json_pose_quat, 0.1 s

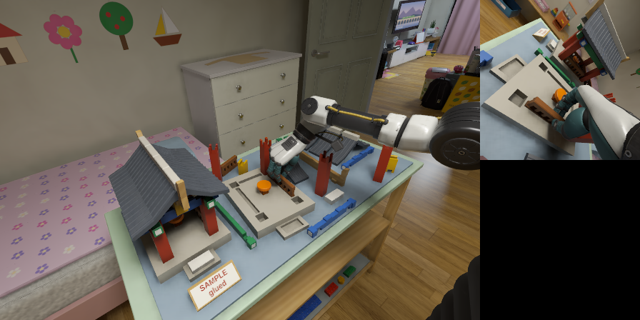R 559 -286 80, 22 -7 -97, 47 88 4, 8, tips 15 34 124, 24 57 126, 7 57 125, -10 43 56, -22 42 51. Base. Camera 292 262 545, 51 -66 -55, -82 -57 -7
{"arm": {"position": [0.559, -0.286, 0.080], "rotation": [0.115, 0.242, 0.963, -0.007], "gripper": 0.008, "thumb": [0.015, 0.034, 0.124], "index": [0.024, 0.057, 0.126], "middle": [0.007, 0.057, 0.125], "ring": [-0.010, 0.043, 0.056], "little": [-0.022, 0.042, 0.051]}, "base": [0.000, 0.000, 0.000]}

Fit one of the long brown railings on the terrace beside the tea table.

{"arm": {"position": [0.558, -0.286, 0.079], "gripper": 0.009, "thumb": [0.015, 0.032, 0.124], "index": [0.024, 0.059, 0.126], "middle": [0.007, 0.059, 0.125], "little": [-0.021, 0.041, 0.051]}}
